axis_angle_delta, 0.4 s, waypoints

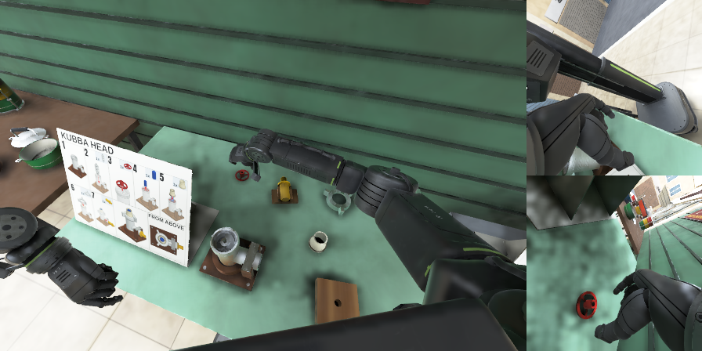R 614 -9 77, 32 -17 -93, 46 89 0, 37, tips 13 5 105, 13 73 105, 5 37 63, -8 34 55, -18 33 50. L 267 297 134, 17 -28 -95, 85 53 -1, 41, tips 12 -3 104, 13 -75 105, 5 -37 62, -8 -34 55, -18 -33 50. Base. Head -8 52. Camera 129 -8 628, 61 -9 -79, -14 -99 0

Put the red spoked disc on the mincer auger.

right position: 0.9 1.0 -3.2; rotation: 0.21 -0.98 0.03 0.6; gripper: 3.7; index: 0.0 0.0 0.0; middle: -0.1 0.0 0.0; ring: 0.0 0.0 0.0; little: 0.0 0.0 0.0
left position: 0.0 -0.1 0.0; gripper: 4.1; thumb: 0.1 0.0 0.0; index: 0.0 0.0 0.0; middle: 0.0 0.0 -0.1; ring: 0.0 0.0 0.0; little: 0.0 0.0 0.0
base: 0.0 0.0 0.0
